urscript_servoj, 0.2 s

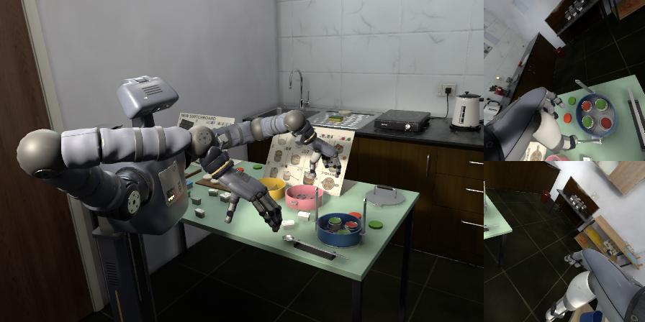R joints -6 130 26 121 104 -56 51, 462 -270 324, 0 0 -100, 100 0 0, 96, tips 15 -12 123, 21 106 124, 4 106 125, -13 107 122, -28 104 102. L joints 92 47 -73 103 60 -95 55, 587 240 243, -3 12 -99, -99 -13 1, 41, tips 15 -8 124, 15 -85 125, 6 -44 74, -10 -40 66, -21 -39 60. Torso joints 632. Base. Camera 696 -1060 764, -28 90 -33, 96 28 -7
servoj([-0.1104, 2.2683, 0.4487, 2.1195, 1.8192, -0.9706, 0.8823]) # right
rq_move(0) # right
set_thumb([0.015, -0.012, 0.123]) # right
set_index([0.021, 0.106, 0.124]) # right
set_middle([0.004, 0.106, 0.125]) # right
set_ring([-0.013, 0.107, 0.122]) # right
set_little([-0.028, 0.104, 0.102]) # right
servoj([1.5982, 0.8222, -1.2717, 1.7941, 1.0477, -1.6498, 0.9587]) # left
rq_move(147) # left
set_thumb([0.015, -0.008, 0.124]) # left
set_index([0.015, -0.085, 0.125]) # left
set_middle([0.006, -0.044, 0.074]) # left
set_ring([-0.010, -0.040, 0.066]) # left
set_little([-0.021, -0.039, 0.060]) # left
set_torso([0.632])
set_base([0.000, 0.000, 0.0000])

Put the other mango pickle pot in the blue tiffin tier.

servoj([-0.1097, 2.2678, 0.4488, 2.1191, 1.8195, -0.9714, 0.8815]) # right
servoj([1.6513, 0.8224, -1.1890, 1.7781, 1.1574, -1.6666, 0.8890]) # left
rq_move(148) # left
set_thumb([0.015, -0.009, 0.124]) # left
set_ring([-0.010, -0.041, 0.066]) # left
set_little([-0.021, -0.039, 0.059]) # left
